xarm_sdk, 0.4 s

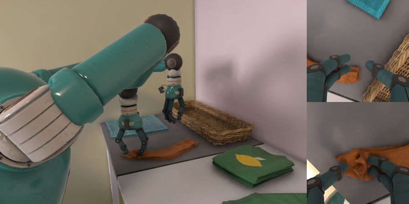R 398 75 799, 1 -1 -100, 72 -70 1, 35, tips 0 -27 146, 12 26 147, -12 25 147. L 620 101 870, 0 0 -100, 98 18 0, 27, tips 0 23 146, 12 -22 147, -12 -21 147. Base. Camera 52 -648 1181, 51 82 -24, 84 -54 -6
right.set_servo_cartesian([397.8, 75.3, 798.8, 179.5, 0.0, 45.8])
right.set_gripper_position(239)
right.move_thumb(0.0, -27.0, 145.6)
right.move_index(11.5, 25.8, 146.6)
right.move_middle(-11.5, 25.5, 146.7)
left.set_servo_cartesian([620.0, 101.0, 869.6, 179.8, -0.1, 100.6])
left.set_gripper_position(184)
left.move_thumb(0.0, 23.0, 145.6)
left.move_index(11.5, -21.5, 146.5)
left.move_middle(-11.5, -21.3, 146.6)
base.move(0.0, 0.0, 0.0)

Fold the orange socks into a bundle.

right.set_servo_cartesian([394.5, 77.1, 794.1, 180.4, 0.3, 45.8])
right.set_gripper_position(161)
right.move_thumb(0.0, -22.5, 145.6)
right.move_index(11.5, 19.0, 146.4)
right.move_middle(-11.5, 18.5, 146.6)
left.set_servo_cartesian([620.6, 100.8, 869.3, 179.8, -0.1, 100.7])
left.set_gripper_position(187)
left.move_thumb(0.0, 22.8, 145.9)
left.move_index(11.5, -21.6, 146.7)
left.move_middle(-11.5, -21.6, 146.8)
